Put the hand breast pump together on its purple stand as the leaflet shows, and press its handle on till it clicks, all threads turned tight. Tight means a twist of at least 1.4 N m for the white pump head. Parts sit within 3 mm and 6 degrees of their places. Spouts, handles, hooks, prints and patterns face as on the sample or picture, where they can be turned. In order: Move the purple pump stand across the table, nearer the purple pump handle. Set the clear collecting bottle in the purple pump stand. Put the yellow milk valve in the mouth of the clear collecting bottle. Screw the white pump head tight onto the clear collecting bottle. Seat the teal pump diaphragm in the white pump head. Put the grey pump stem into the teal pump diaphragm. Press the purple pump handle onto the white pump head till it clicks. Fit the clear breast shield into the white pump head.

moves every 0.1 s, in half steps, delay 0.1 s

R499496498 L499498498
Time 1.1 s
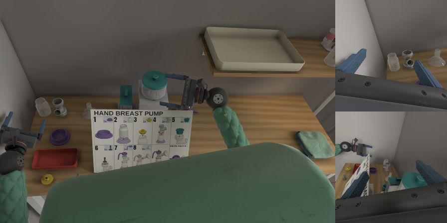C550 R517666417402507517513457589110e631726318 L381707399489507599590543507110e424743231

R499488496
R499476496
R499456496
R499432496
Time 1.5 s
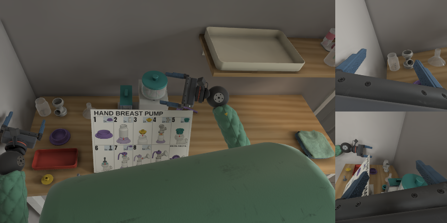C550 R517662417402507517513457589110e632725320 L381707399489507599590543507110e424743231

R500408494
R500392494e503466571
R500390494502500501500e498464574
R500400494e498466568
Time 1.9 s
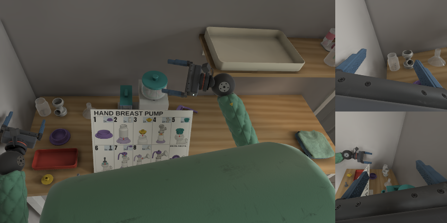C550 R517641417402507517513457589110e633718334 L381707399489507599590543507110e424743231

R500426494
R500448494
R500468494
R499486496
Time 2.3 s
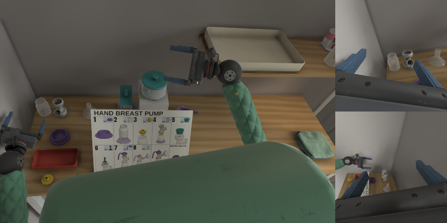C550 R517630416402507517513457589110e634713341 L381707399489507599590543507110e424743231

hold
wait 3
R499496496
R498494493
hold
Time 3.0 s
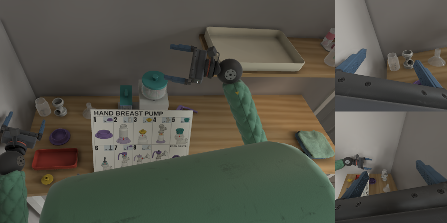C550 R517630416402507517513457589110e634713342 L381707399489507599590543507110e424743231

hold
hold
R499494498 L499494498
R499484498e495490505 L499486498e498488508
R499472496e495476503 L499472498e498474506
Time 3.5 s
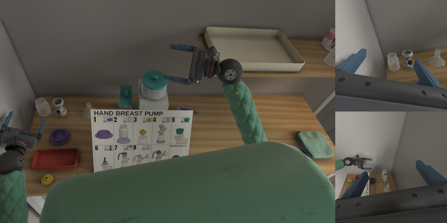C550 R517629416402507517513457589110e634712342 L381707399489507599590543507110e424743231

R499458496e495462503 L501458498e498460506
R499448496e496456507 L501450496e500458508
R499440496e496450514 L499442496e501456513
R499446498e497454510 L499448498e499456510
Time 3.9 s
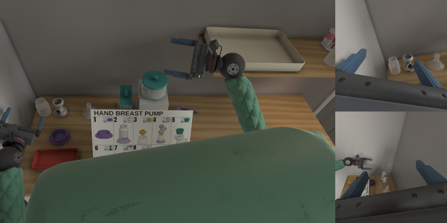C550 R517620416402506517513457589110e634703343 L381698399489507599590543507110e425734232

R499456498e495458503 L499454498e498458508
R499456498e495458503 L499456498e498456508
R499454496e495458503 L499454498e498456508
R499456496e495458503 L499458498e498458508
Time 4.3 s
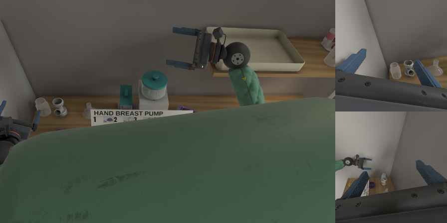C550 R517610416402507517513457589110e634694343 L381688399489507599590543507110e425725232

R499456496e497458503 L499456498e498458508
R499456498e495458503 L499456498e498456506
R499456498e495458503 L499456498e496456505
R499456496e495458503 L499456496e496456505
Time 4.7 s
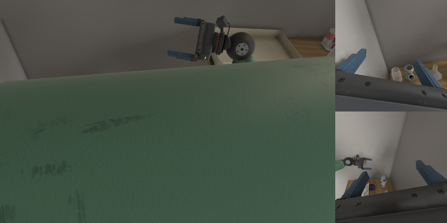C550 R517601416402507517513457589110e634685343 L381679399489507599590543507110e425716232

R499458496e496458501 L499458498e496456505
R497468495e495464495 L499468498e497458503
R497480497e494480498 L501482498e497474503
hold
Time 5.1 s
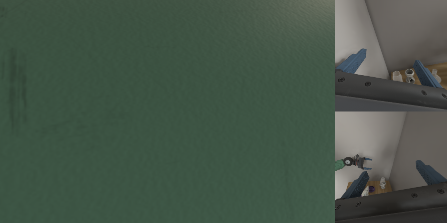C550 R517595416402507517513457589110e634678342 L381672399489507599590543507110e424708231

hold
R499496498
hold
hold
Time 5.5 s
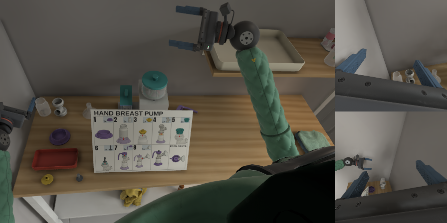C550 R517595416402507517513457589110e634678342 L381672400489507599590543507110e424708231

B499497500
B497489500
L501496496 B495479500
B492468500
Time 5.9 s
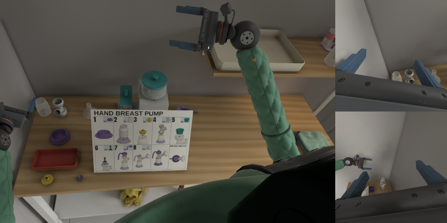C550 R518594416402507517513456589110e639678342 L383673400489507599590542507110e429708232

R515498500 B489460500
B487453499
B487449499
B487449499
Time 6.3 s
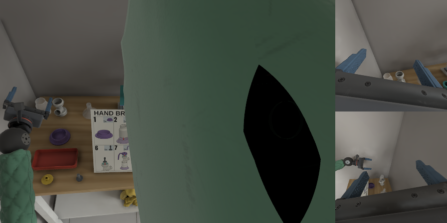C550 R538594418402507518513457589110e658678344 L402672402489507599590543507110e448709234

B487450500
B488455500
B489460499
B492470499
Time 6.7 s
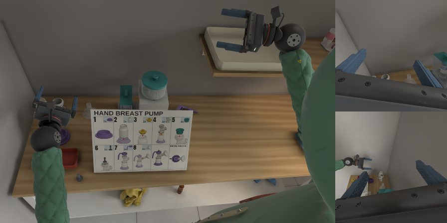C550 R559595421402506517513457589110e677678347 L423672405489507599590543507110e467708237

B495480499
B498491500
hold
hold
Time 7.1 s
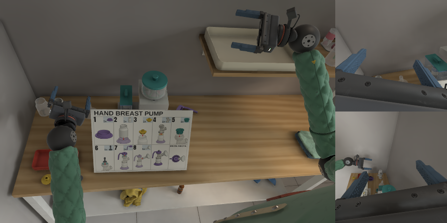C550 R566594422402507518513457589110e682678349 L430672406489507599590543507110e472708237

hold
hold
hold
hold
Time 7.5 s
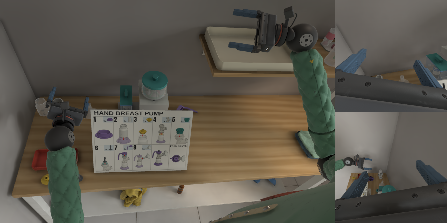C550 R565594422402507518513457589110e683678348 L430672406489507599590543507110e473709238

hold
hold
L495500497
hold
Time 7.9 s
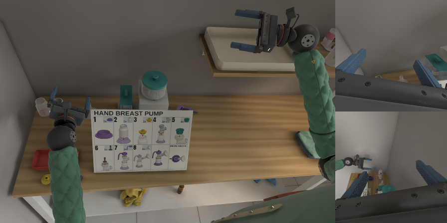C550 R566594422402507518513457589110e683678348 L430672406489507599590543507110e472708238

L497502497498502499490
L491510495494504498500
L479526492486506496500
L467548491477510492500
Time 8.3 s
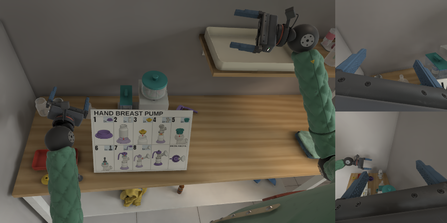C550 R566594422402507518513457589110e683678348 L429674406491510599591542504110e468707236

L457568491470512490500
L453586491463510490500e422472504
L453598491458508489500
L455602490456506488500
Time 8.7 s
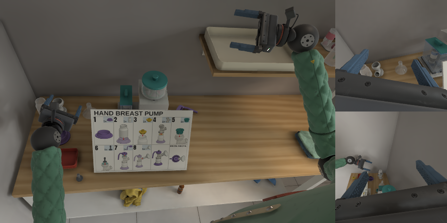C550 R565594422402507518513457589110e683678348 L420690405499533594593535488100e453702236

L455602490455506490500e440474530
L455602490457508491500e439470535
L453598489457508491500e441468544
L450602487454508488500e442466553
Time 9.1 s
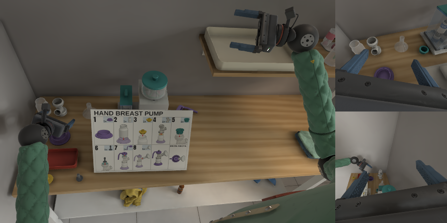C550 R566594422402507518513457589110e683678348 L411712403508560579594522475100e442696241

L454594486456508488500e447468558
L460580487461508490500
L468562489469506492500
L477542492479504494500
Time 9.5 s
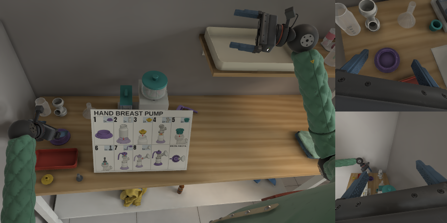C550 R565594422402507518513457589110e683678348 L401731401517580558594505465100e433691251

L488522493488504497500
L495508495494502498500
hold
hold
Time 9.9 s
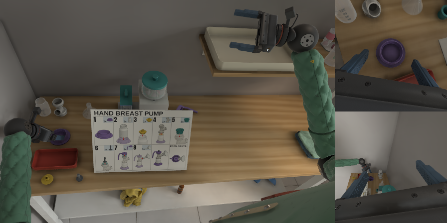C550 R565594422402507518513457589110e683678348 L399736400520584551593500463100e431689253

hold
hold
hold
L502494499
hold
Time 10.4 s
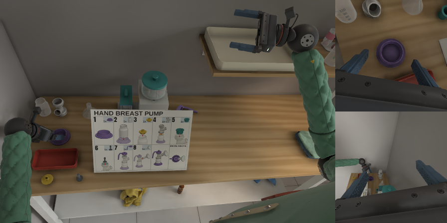C550 R565594422402507518513457589110e683678348 L399736400520584551593500463100e431689253

hold
hold
L504508501
L507518506
L511534513499500502500
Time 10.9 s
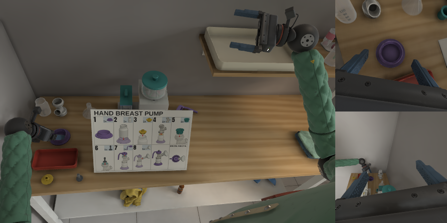C550 R565594422402507518513457589110e683678348 L399737401520584551593500463100e432690254

L509544519
L512544518
L510534515
L508522510
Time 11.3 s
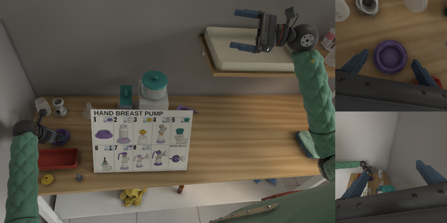C550 R565594422402507518513457589110e683678348 L402746405520584550593500463100e436691259

L503510505
hold
hold
L500498500500500500466
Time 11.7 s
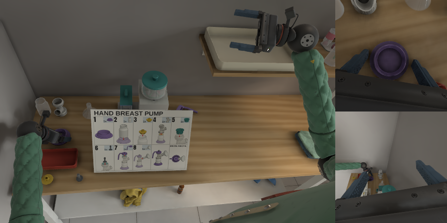C550 R565594422402507518513457589110e683678348 L402749406520584550593500463100e436692260

hold
L501498498
hold
hold
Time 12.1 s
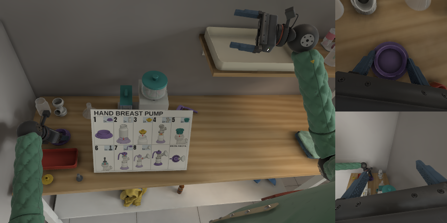C550 R565594422402507518513457589110e683678348 L402749406520584550593500463072e436692260

hold
L499496498500500500493
L501496498500500500504
hold
L501498498
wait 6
L499496498
hold
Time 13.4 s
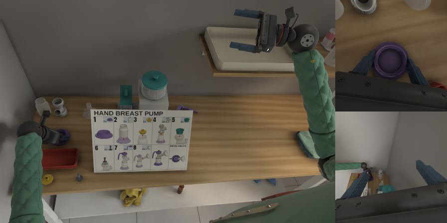C550 R565594422402507518513457589110e683678348 L402749406520584550593500463072e436692260

hold
hold
L501488496
L502478494502502501500
L506462485502506499500e486492492
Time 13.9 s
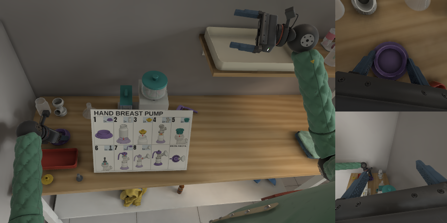C550 R565594422402507518513457589110e683678348 L402747406520584550593501463072e436691259

L513446475505512497500e479490478
L522434456507520498500
L533428440509526496500
L540424430513534497500
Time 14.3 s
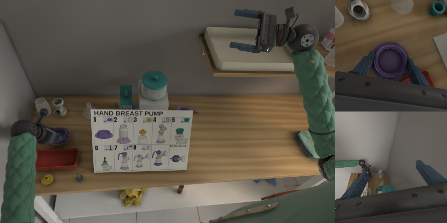C550 R565594422402507518513457589110e683678348 L408733396529581551586502449072e431690249

L548424422517540498500
R501498498 L556428422518544503500
L564432424519548505500
L571436428522552510500
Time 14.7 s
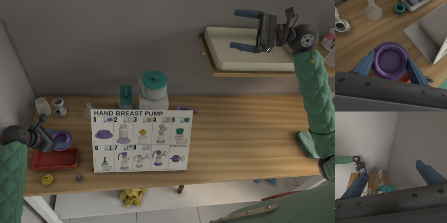C550 R565594422402507518513456589110e683678348 L418720382541576551569511428072e427687232

L579440430527558516500
L585450438530560520500
L592456444531564525500
L600464450533568530500
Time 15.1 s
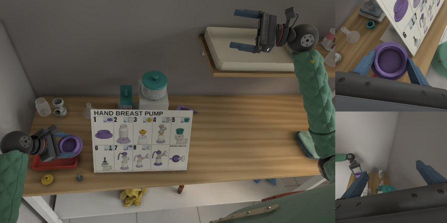C550 R565594422402507518513457589110e683678348 L438708368551573545524538411072e424683219

L603472457534568534500
L608482467535570538500
L613490474535572540500
L610498484532572542500
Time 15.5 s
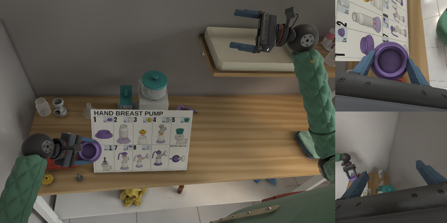C550 R565594422402507518513457589110e683678348 L457706362551577539474557422072e420680216

L613504489534574544500
L611508495531574546500
L611510497531574546500
L610512500529574545500
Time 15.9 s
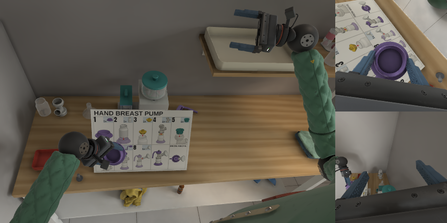C550 R565594422402507518513457589110e683678348 L481708361543585531423553464072e418679225

L607514502528574543500
L609514504526576542500
L607514504526578542500
L609512504525578540500
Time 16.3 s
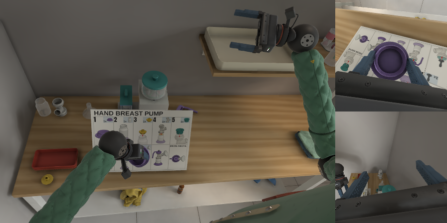C550 R565594422402507518513457589110e683678348 L504712362531591528406526522072e419681242

L606512506523578539500
L610512507521582537500
L606512508519582536500
L608510508520586534500
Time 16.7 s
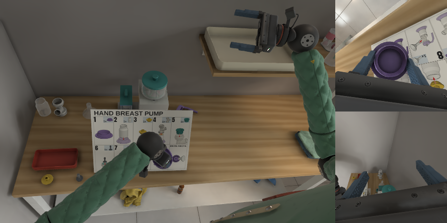C550 R566594422402507518513457589110e683678348 L526715364522594527432495573072e424682264

L608508508520588534500
L607508510518588532500
L609508511519590530500
L606510514519590528500
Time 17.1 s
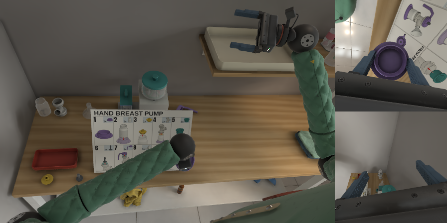C550 R566594422402507518513457589110e683678348 L549717367516595528493473596072e432679289

L605510516520590526500
L602516521522588527500
L601522525524586527500
L602528529526584528500
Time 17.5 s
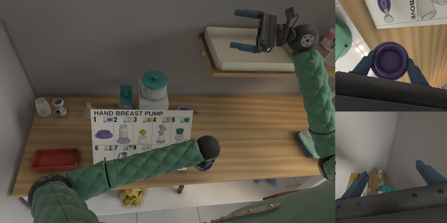C550 R566594422402507518513457589110e683678348 L572722372516593533557464574072e444672314

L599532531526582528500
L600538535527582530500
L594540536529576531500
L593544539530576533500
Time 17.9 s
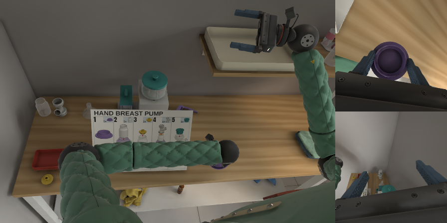C550 R566594422402507518513457589110e683678348 L592730380518590541593472522072e460662335

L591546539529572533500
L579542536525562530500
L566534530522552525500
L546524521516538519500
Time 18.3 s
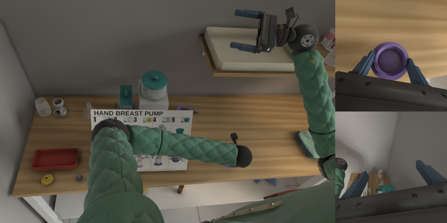C550 R566595422402506518513457589110e683678348 L611741389519585550595496469072e480653349

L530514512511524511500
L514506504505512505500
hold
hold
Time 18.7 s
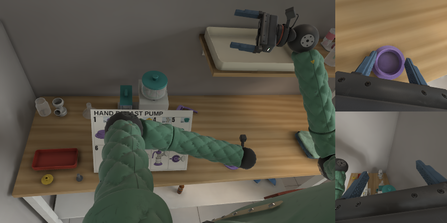C550 R566594422402507518513457589110e682678348 L614742390520584551592501462066e486650351

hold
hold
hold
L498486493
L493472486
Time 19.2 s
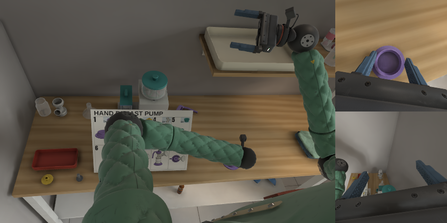C550 R566594422402507518513457589110e683678348 L614742390520584550593501462066e486650352

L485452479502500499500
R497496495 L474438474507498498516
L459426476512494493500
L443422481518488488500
